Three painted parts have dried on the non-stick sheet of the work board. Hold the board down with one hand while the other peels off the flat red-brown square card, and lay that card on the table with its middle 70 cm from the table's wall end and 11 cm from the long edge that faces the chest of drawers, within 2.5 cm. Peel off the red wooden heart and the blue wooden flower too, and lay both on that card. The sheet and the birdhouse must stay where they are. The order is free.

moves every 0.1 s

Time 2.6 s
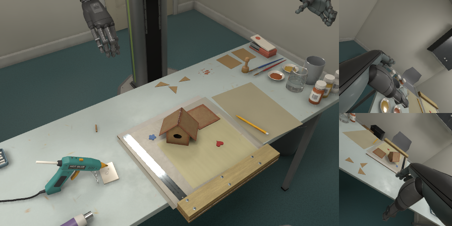C543 R442653514500600500556500417114t518487647i525624648m505625649r485625645l467623622e350562549 L658649569453519414412502548114t518513647i525376648m505376649r485375645l467377622e618656700

R499499501 L500499501
hold
Ri501500500r500488501l500497501
Ri502500500m502500500r500451492l502474508
Ri503500500r502430465l507437495
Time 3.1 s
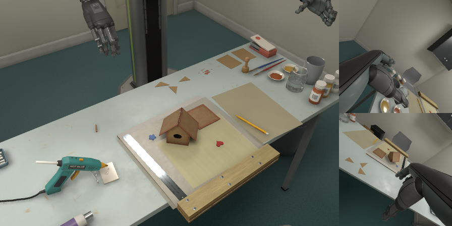C543 R442653514500600500556500417114t518487647i526624649m506625649r485593643l468608628e350562549 L658649569453519414412502548114t518513647i525376648m505376649r485375645l467377622e618656700

Rm502500500r503439437l509427462
Rr503471444l505453445
Rm501500500r501494468l502486454
Rl500500483
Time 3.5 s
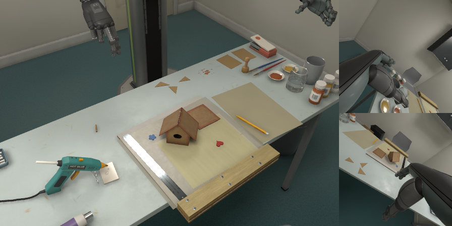C543 R442653514500600500556500417114t518487647i528624648m507625649r488548580l474546575e350562549 L658649569453519414412502548114t518513647i525376648m505376649r485375645l467377622e618656700

Rl501500498
Rr500500499l501500498
Rl501500498 Li501500500r500513501l500503501
Li502500500m501500500r500549492l502526508
Rl500500498 Li503500500m502500500r502570465l507563495
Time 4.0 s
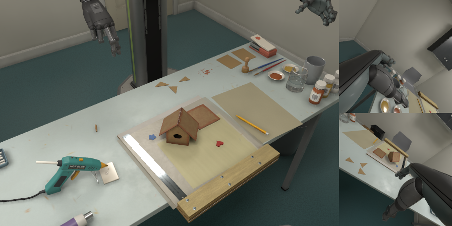C543 R442653514500600500556500417114t518487647i528624648m508625649r488548579l475546573e350562549 L658649569453519414412502548114t518513647i526376649m505376649r485407643l468392628e618656700

Lm503500500r503561437l509573462
Lm502500500r503529444l505547445
Ll502514454
Ll500500483
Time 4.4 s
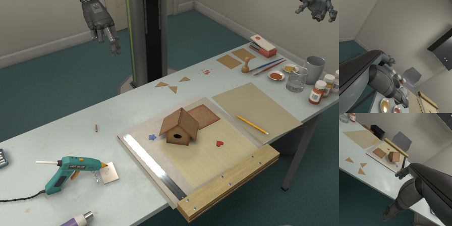C543 R442653514500600500556500417114t518487647i528624648m508625649r488548579l474546571e350562549 L658649569453519414412501548114t518513647i528376648m508376649r488452581l474454575e618656700

Ri500499500 Li500501500r500500497l501500493
R502498499499500500500t500504501i500494501m500496500 L497500499499501499500t500497501i500506501m500504500l501500497
R508499496t500507501i500493501m500493500 L492500497498502497500t500493501i500509501m500507500
R515500493498500499500t500507501i500494500m500495500 L487500493497503495500t500490501i500511500m500510500
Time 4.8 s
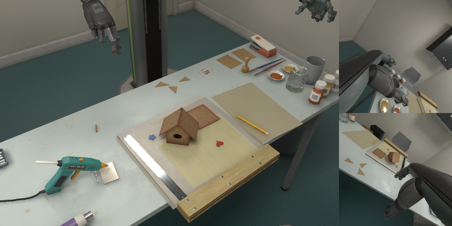C543 R444653513500600500556500417108t518492648i528617650m507620649r488548579l474546571e349566550 L657650568452519414413503549108t518508648i528384650m508381649r488452579l475454571e618657700

R521501490498500498500t500506500i500496500m500495500 L483500490496505493500t500489500i500511500m500511500
R525501488498500498500t500501500i500501500m500499500 L480501488495506492500t500489500i500510500m500511500
R528501487497500498500t500508501i500497501m500495500r500500499l501501499 L479502487495507492500t500489500i500510500m500511500
R531501486497500498500t500501500i500498500m500499500r501500500l501500500 L477502487495507491500t500489500i500511500m500511500
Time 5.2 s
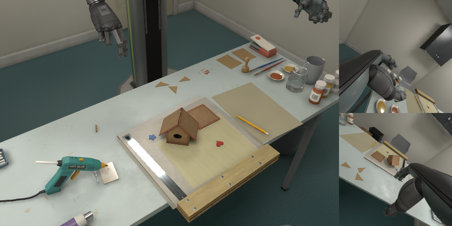C543 R451653509502600497556496417099t518498649i528615650m507616649r488548578l475547571e350596552 L651650564449519416417513554081t518494648i528397649m507394649r488452578l475454571e615660696

R535502484496500498500t500504501i500499500m500498500r500500499 L473502485494508489500t500489500i500511500m500511500
R538502482496500498500t500497499i500502499r500500501 L470502483493509488500t500489500i500511500m500511500
R543502479496499497500t500501500i500501500m500499500 L467502480492510487500t500490500i500511500m500511500
R547502477495499497500t500508501i500495501m500495500r500500498l500501498 L464501478492511486500t500490500i500511500m500511500
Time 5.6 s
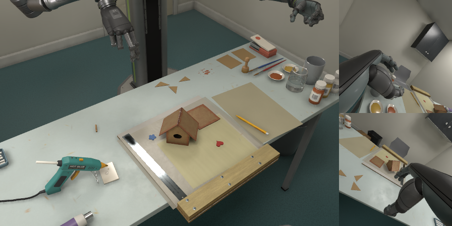C543 R463654502505600493556492417099t518498648i528615649m507615649r488548579l475546571e364625550 L641651559443520420425528560054t518481648i528411649m507408649r488452578l475454571e610664690

R552502475495500497500t500499500i500499500m500499500r500500499l500501500 L461501476491512484500t500491500i500511500m500511500
R555503473494500496500r499500500 L458501475491513483500t500490500i500511500m500511500
R558503472494500496500r500500501l500500501 L456501473490513482500t500490500i500506500m500511500
R559503471494500496500r500500501 L454500472490514482500t500489500i500506500m500505500
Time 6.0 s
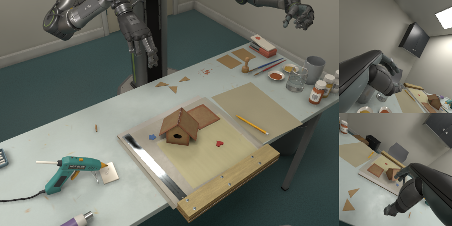C543 R481656493509599488556485418098t518498648i528614649m507614649r488548578l475547571e389649547 L628652551437523426440546566030t518470648i528422649m507422649r488452578l475454571e605668679

R560503471494500496500 L453500472489514482500t500496500m500505500
R560503471493500496500 L453500472489514481500t500496500
R560503470493501496500 L453500472490514481500t500498499i500502499m500503499
R559503470493501496500 L453499472490514481500t500491498i500504499m500504499r500500498l500499498
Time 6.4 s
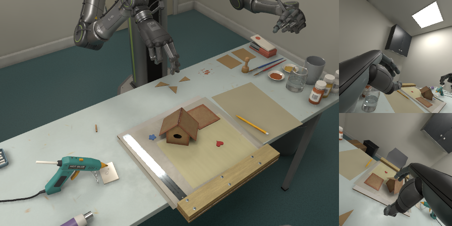C543 R500657483513598482555478419099t518497648i528614649m507614649r488548579l474547571e417662546 L613653542431528433461564567021t518464648i528426649m507425649r488452578l475454571e599670667

R559503470493501496500 L453500472490515481500t500498500i500499500m500501500r501500500l500499500
R559503470493500496500 L453500472490515481500t500497500i500501500m500501500r500500499l500500499
R558503470493500496500 L452500472490514481500t500503501i500498501m500498501r500500501l500501501
R556503470493500496500 L452501472490514481500i500499500
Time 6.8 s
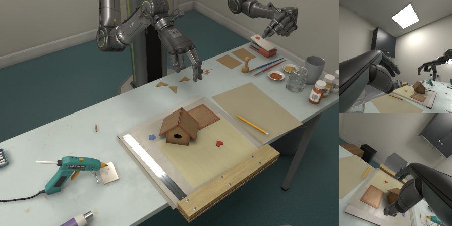C543 R519658473516596476554471421099t518497648i528614649m507614649r488548579l474547571e440666547 L598653533428536440486577563018t518462648i528426649m507426649r488452578l474454571e595670653

R550503474493501497500 L452501472490514481500r500500501
R539502479494501497500 L452501472490514481500
R527501486 L452502472490514481500
L452502472490514481500
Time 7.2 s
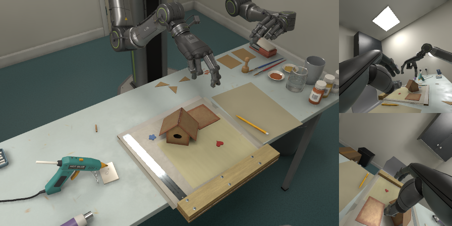C543 R531659466519594471553466422099t518497648i528614649m507614649r488548579l474547571e454666548 L583655524428544446511584554020t518463648i528425649m507425649r488452578l474454571e590668639

L452503472490515481500
L452504472490515481500
L452505472490514481500
L452506472490514481500
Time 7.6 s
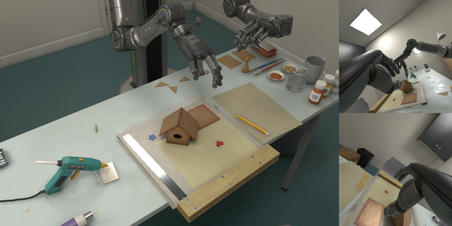C543 R532659465519594470552465422099t518497648i528614649m507614649r488548579l474547571e455666548 L570656516429551451533585542020t518463648i528425649m507425649r488452578l474454571e584663625

L452506473490514481500
L451507473490514481500
L451508473490514481500
L451510473490514481500
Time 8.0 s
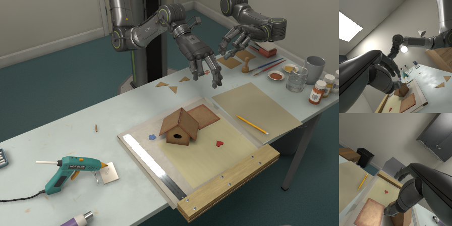C543 R532659465519594470552465422099t518497648i528614649m507614649r488548579l474547571e455666548 L553660506434561456557579524020t518463648i528425649m507425649r488452578l474454571e578656612

L452510474490514482500
L454511475490513482500
L459510478491512484500
L467509483493509487500
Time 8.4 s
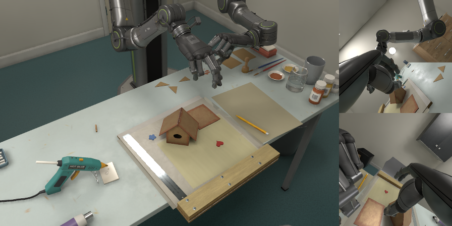C543 R532659465519594470552465422099t518497648i528614649m507614649r488548579l474547571e455666548 L539664498440568458573568507020t518463648i528425649m507425649r488452578l474454571e572647600

L477506489495506491500
hold
hold
hold
